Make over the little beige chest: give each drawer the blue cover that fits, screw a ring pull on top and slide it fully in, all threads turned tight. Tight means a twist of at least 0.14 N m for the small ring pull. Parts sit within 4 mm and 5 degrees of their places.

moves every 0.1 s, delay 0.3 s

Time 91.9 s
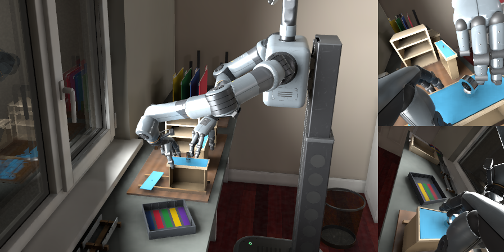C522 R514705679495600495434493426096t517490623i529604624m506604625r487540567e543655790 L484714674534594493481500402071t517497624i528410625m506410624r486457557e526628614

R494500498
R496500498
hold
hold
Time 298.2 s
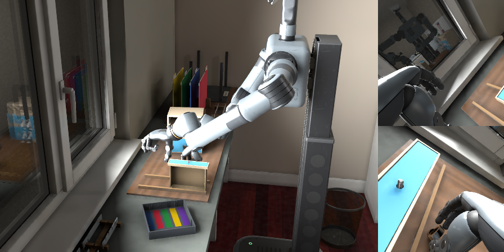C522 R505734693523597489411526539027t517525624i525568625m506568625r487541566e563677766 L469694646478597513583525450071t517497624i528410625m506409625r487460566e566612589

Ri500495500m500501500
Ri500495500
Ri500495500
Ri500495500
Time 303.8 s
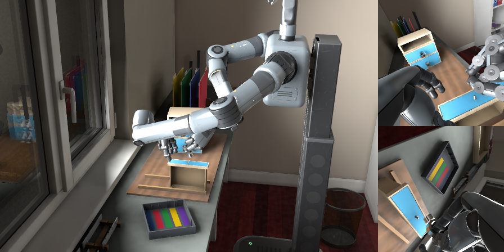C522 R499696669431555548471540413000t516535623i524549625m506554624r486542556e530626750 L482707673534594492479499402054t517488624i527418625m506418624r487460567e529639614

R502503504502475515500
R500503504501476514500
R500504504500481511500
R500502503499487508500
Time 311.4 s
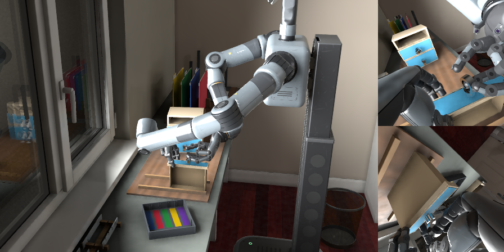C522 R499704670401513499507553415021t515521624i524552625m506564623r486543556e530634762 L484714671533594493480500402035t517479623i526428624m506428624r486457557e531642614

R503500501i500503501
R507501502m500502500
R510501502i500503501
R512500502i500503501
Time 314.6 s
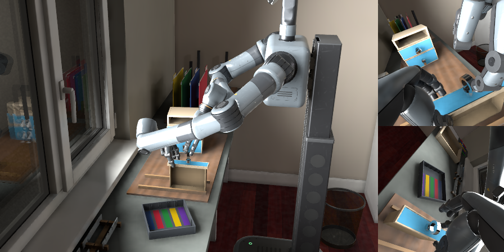C522 R505695674483596523449511415096t516490623i529601625m506604625r487540567e539654773 L484714671533594493480500402035t517479623i526427624m506428624r486457557e531642613

R498500504488511497500
R499500503492507498500
hold
hold
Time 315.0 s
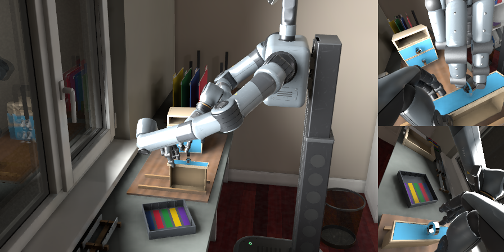C522 R504696675493600502431497428096t516490623i529601625m506604625r487540567e545661779 L484714671533594493480500402035t517479623i526427624m506428624r486457557e531642613

R500509499501500501500
R501517498
R501519499
R501517500
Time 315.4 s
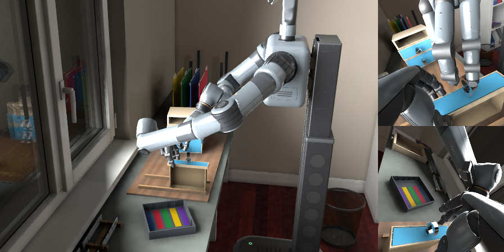C522 R503696675495600495426493433096t516490623i529601625m506604625r487540567e548664780 L484714671533594493480500402035t517479623i526427624m506428624r486457557e531642613

R501510500
hold
R500500500
hold
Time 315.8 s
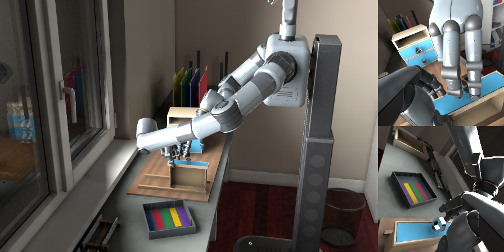C522 R504704675494600496426493433096t516490623i529601625m506604625r487540567e550666780 L484714671533594493480500402035t517479623i526427624m506428624r486457557e531642613

R500500501
R498499506 L500501500
R497499511
R498500516e501497515
R500500518e502497518
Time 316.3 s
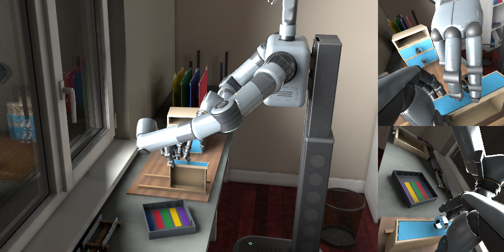C522 R504704675494600496426493433096t516490623i529601625m506604625r487540567e550666780 L484714671533594493480500402035t517479623i526427624m506428624r486457557e531642613

R503500519500499500500
R507500517i500502499
R512500512500498499500i500502499
R516500506
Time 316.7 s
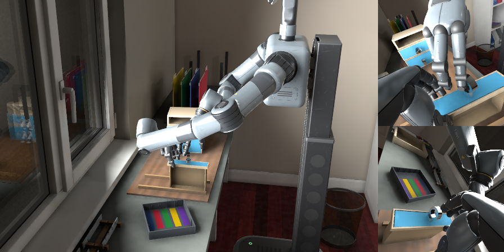C522 R503704683494600496427493432096t516490623i529603625m506604625r487540567e551665788 L484714671533594494480500402035t517479623i526427624m506428624r486457557e531642614

R517500498500498500500
R515500492
R515500487500499500500i501505498
R513500486i500504499
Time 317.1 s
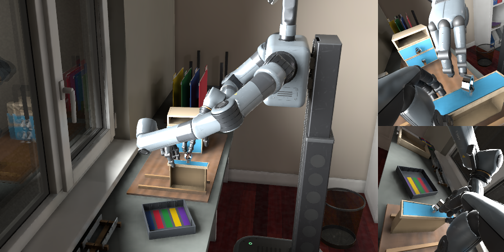C522 R510704686495600495428493431096t516490623i528600625m506604625r487540567e554667792 L484714671533594493480500402035t517479623i526427624m506428624r486457557e531642614

R509500484500498500500
R503500483i500502499
R495500485500498500500
R489500488500497500500
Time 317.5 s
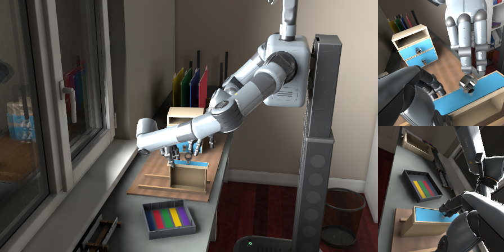C522 R515704680495600495429493430096t516490623i529603625m506603625r487540567e554668787 L484714671533594493480500402035t517479623i526427624m506428624r486457557e531642614

R483500495500497500500m500502500
R481500502500498500500m500503500
R481500509e493492506
R483500513
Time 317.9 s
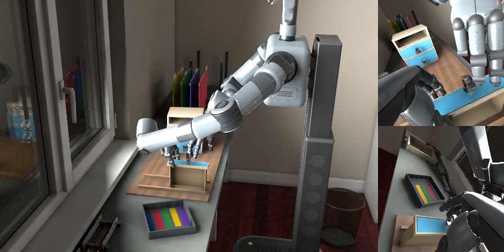C522 R511704675495600495432493427096t516490623i529603624m506603625r487540567e551667783 L484714671533594494480500402035t516479623i526427624m506428624r486457557e531642614

R486500515500499500500 Lt506463487m500519493
R489500516m500499500
R495500517500498500500m500499500
R502501518m500499500
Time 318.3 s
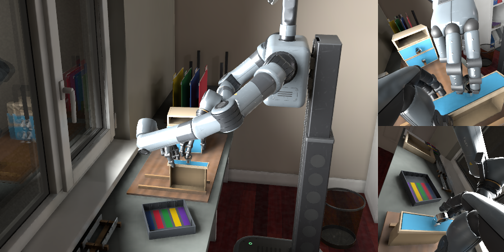C522 R504704679495600495433493426096t516490623i529603624m506606625r487540567e549665785 L484714671533594493480500402035t516479623i526427624m506428624r486457557e531642614

R510501514500499500500m500499500
R515500509i500497501
R511500503i500497501
R504500500i500498501
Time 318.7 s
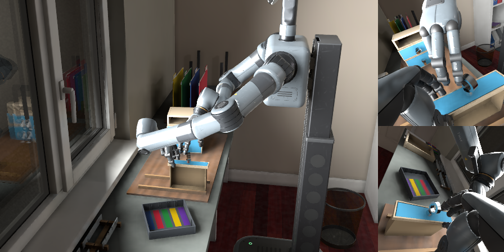C522 R503704686495600495434493425096t516490623i529606623m506605625r487540567e550663791 L484714672533594493480500402035t518479623i526427624m506428624r486457557e531642614

L500501500
Ri500499500
R501500500
R505500498
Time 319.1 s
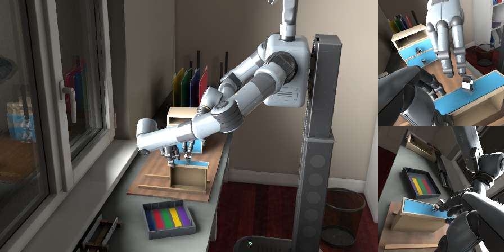C522 R507704688495600495435493425096t516490623i529603625m506604625r487540567e553664794 L484714671533594494480500402035t518479623i526427624m506428624r486457557e531642614

R510500496i500501500
R514500491
R515500488i500501500 Lt503463487
R513500485
R509500483i500501500
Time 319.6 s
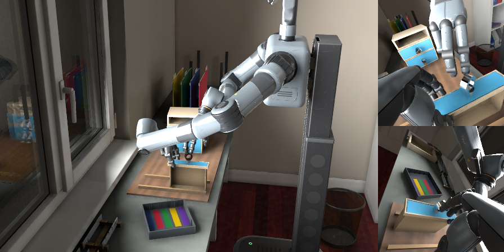C522 R510704687495600495435493424096t516490623i529602624m506604625r487540567e553665793 L484714671533594494480500402035t518479623i526427624m506428624r486457557e531642614

R502500482
R494500483
R486501489
R481500496e491492495
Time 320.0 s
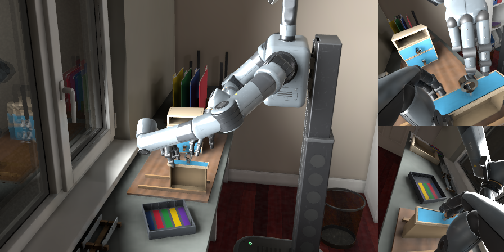C522 R515704680495600495435493425096t516490623i529604624m506603625r487540567e553667787 L484714671533594494480500402035t517479623i526428624m506428624r486457557e531642614

R481500505m500503499
R482500511
R484501514
R486500516
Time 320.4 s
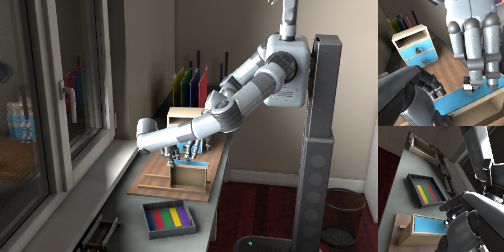C522 R510704676495600495435493424096t516490623i529604624m506603625r487540567e550666784 L484714671533594494480500402035t516479623i526428624m506428624r486457557e531642614

R493500517m500499501
R500501519
R509501515i500497501m500499500
R516500509i500496501m500499500
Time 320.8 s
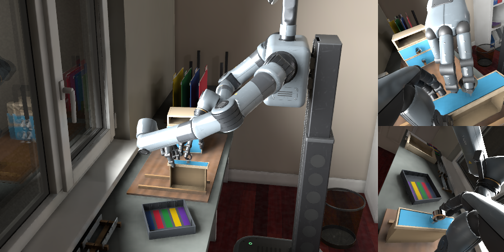C522 R503704681495600495435493424096t516490623i529605624m506606624r487540567e549663788 L485714672533594494480500402035t517479623i526427624m506428624r486457557e531642614

R518500501
R518500494
R518500488
R515500486i500505499
